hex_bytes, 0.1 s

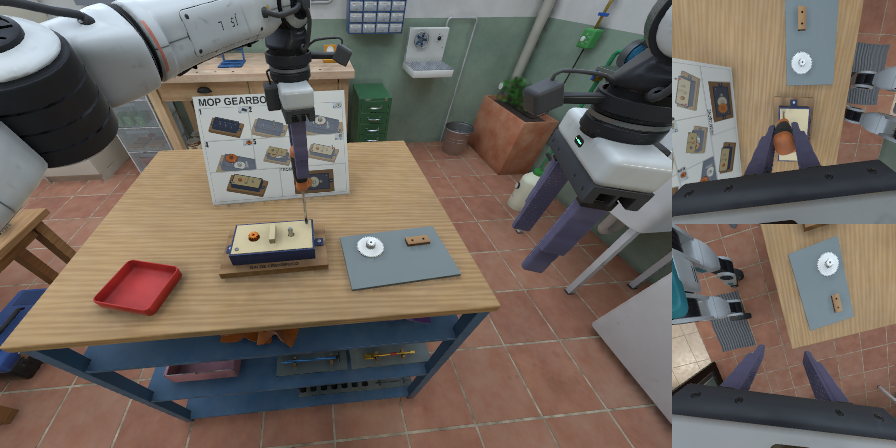R 282 279 248, 0 100 0, 31 0 95, 71. L -72 286 458, 0 100 0, 28 0 -96, 29. Camera 1369, 0 70 71, 100 0 0

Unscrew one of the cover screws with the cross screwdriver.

8008008008008008007147F08038057F8802ACDFF9
